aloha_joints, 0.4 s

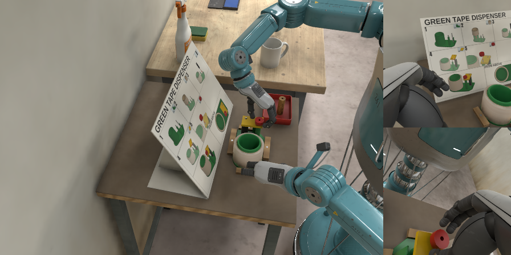R joints 98 26 -101 76 132 -81 -96, 458 -94 109, 0 1 -100, -76 65 1, 37, tips 15 21 124, 24 73 125, 6 72 125. L joints 61 64 -52 119 81 -50 50, 474 163 177, -12 -60 -79, -98 20 0, 84, tips 15 3 124, 21 -96 125, 4 -96 125. Torso joints 311. Base. Camera 653 776 989, 2 -69 -72, -100 0 -3
[1.066, 1.119, -0.914, 2.082, 1.411, -0.874, 0.871, 0.88, 0.015, 0.003, 0.124, 0.021, -0.096, 0.125, 0.004, -0.096, 0.125, 1.717, 0.446, -1.769, 1.327, 2.300, -1.416, -1.671, 0.38, 0.015, 0.021, 0.124, 0.024, 0.073, 0.125, 0.006, 0.072, 0.125, 0.311, 0.000, 0.000, 0.000]

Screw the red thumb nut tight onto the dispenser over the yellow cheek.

[1.063, 1.120, -0.915, 2.082, 1.411, -0.871, 0.869, 0.88, 0.015, 0.004, 0.124, 0.021, -0.096, 0.125, 0.004, -0.096, 0.125, 1.724, 0.152, -1.810, 1.085, 2.129, -1.870, -2.408, 0.38, 0.015, 0.020, 0.124, 0.024, 0.073, 0.125, 0.006, 0.072, 0.125, 0.311, 0.000, 0.000, 0.000]
